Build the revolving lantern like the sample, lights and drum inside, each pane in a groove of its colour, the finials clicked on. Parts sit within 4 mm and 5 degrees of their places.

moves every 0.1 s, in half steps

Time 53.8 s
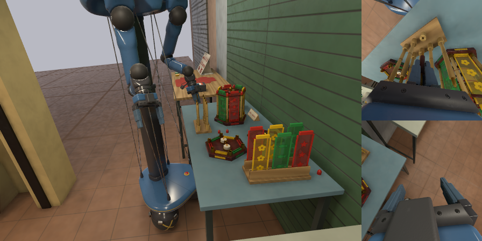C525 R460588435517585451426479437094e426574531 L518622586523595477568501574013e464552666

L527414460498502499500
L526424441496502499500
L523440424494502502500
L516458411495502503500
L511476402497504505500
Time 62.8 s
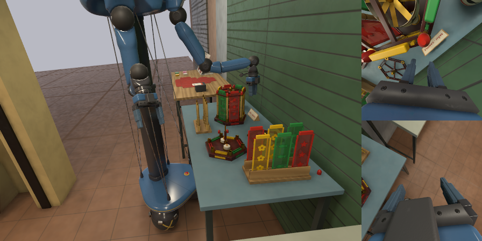C525 R460588435517585451426479436094e426574531 L617621598502600491580504560032e535564610

L528508600504498501500
L518512601505500503500
L508516601504500501500
L498520602504500501500
L487524601504500501500
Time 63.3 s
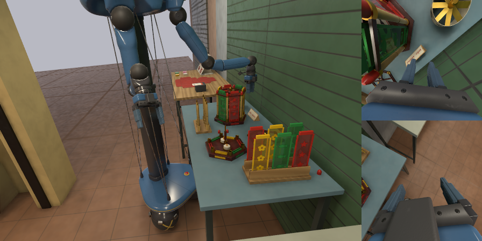C525 R460588435517585451426479436094e426574531 L620626626500600494580503560032e540561619

L480528596504500501500
L471532594504500499500
L467532594506500498500
L466532590
L467532585504500501500
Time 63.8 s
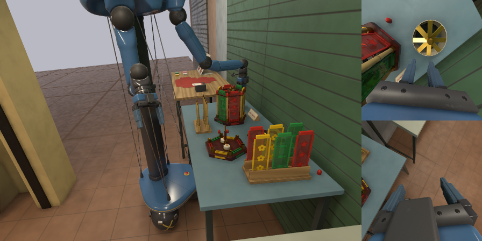C525 R460588435517585451426479436094e426574531 L611635652500600498580501560032e536562628

L471526572
L477520556504500499500
L486512533
L493506514
L497500505
